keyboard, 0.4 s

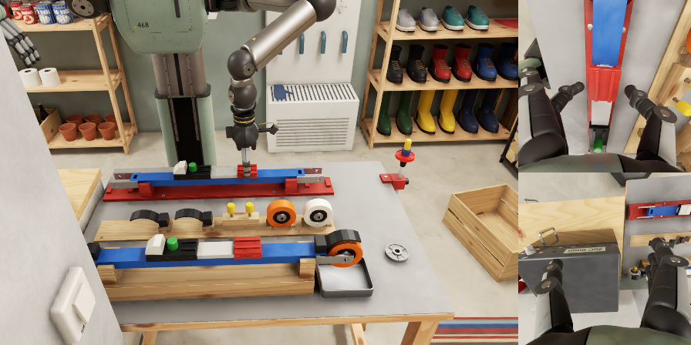R -625 318 911, 0 100 0, 100 0 4, 126, tips 0 -75 145, 23 74 147, 0 74 147, -23 74 147. L -47 672 957, 2 100 -1, 3 -1 -100, 61, tips 0 40 144, 23 -95 136, 0 -39 146, -23 -95 136. Base. Camera 768, -1 59 81, 100 2 0

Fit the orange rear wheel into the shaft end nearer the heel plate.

L> d42 r44 s70 x10 thumb 0 -5 1 index 0 -6 -4 middle 0 5 1 ring 0 -6 -4
